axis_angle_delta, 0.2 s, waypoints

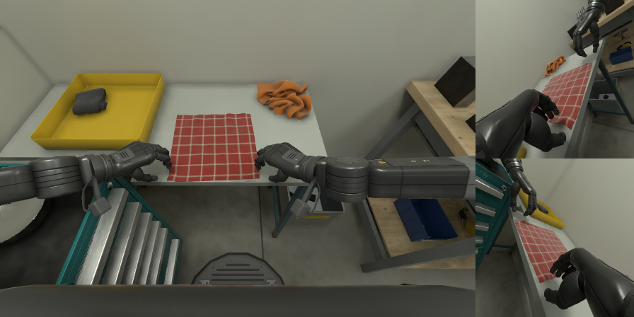R 353 -78 45, 22 22 -95, 68 67 31, 30, tips 15 23 125, 21 68 126, 4 69 126, -13 69 122, -28 71 109. L 356 215 44, 22 -22 -95, -67 68 -31, 34, tips 15 -19 125, 21 -69 125, 4 -68 125, -12 -69 122, -28 -71 109. Base. Head 0 55. Camera 70 1 528, 56 0 -83, 0 -100 0

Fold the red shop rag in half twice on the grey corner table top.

right position: 0.0 0.0 0.8; rotation: 0.56 -0.83 -0.01 1.7; gripper: 2.9; thumb: 0.0 0.1 0.0; middle: 0.0 0.0 0.0; ring: 0.0 0.0 0.0; little: 0.1 0.0 0.0
left position: -0.1 0.1 0.9; rotation: -0.88 -0.47 -0.05 1.6; gripper: 2.9; thumb: 0.1 -0.5 -0.1; middle: 0.0 0.0 0.0; ring: 0.0 0.0 0.0; little: 0.0 0.0 0.0
